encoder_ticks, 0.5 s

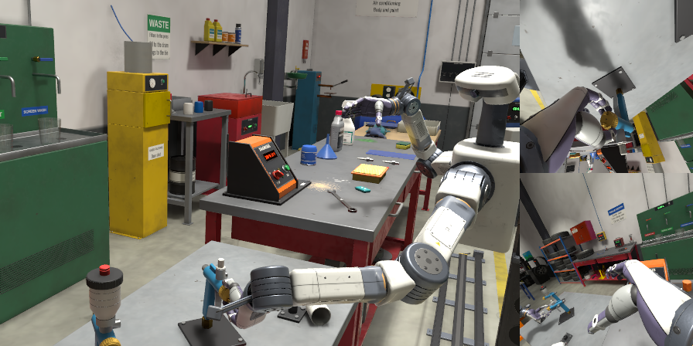R joints 66 50 -24 126 85 -58 74, 451 -77 470, -1 90 -43, 94 16 31, 96, tips 15 -12 123, 21 106 124, 4 106 125, -13 107 122, -28 104 102. L joints 2 70 27 45 110 -95 108, 439 698 153, 85 -53 0, 12 19 97, 31, tips 15 -23 124, 24 -69 125, 6 -70 125, -11 -40 66, -21 -40 59. Torso joints 609. Base. Camera -90 1501 654, 49 -84 -24, -86 -51 5
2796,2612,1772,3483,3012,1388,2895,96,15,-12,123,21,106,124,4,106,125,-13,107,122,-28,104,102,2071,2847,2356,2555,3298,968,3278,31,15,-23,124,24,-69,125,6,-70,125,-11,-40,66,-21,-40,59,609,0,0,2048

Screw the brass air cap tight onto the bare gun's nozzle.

2797,2611,1772,3481,3013,1387,2894,96,15,-12,123,21,106,124,4,106,125,-13,107,122,-28,104,102,1871,2747,2583,2779,3201,1154,3139,13,17,-43,119,23,-58,123,5,-58,122,-10,-40,61,-21,-40,55,608,0,0,2048
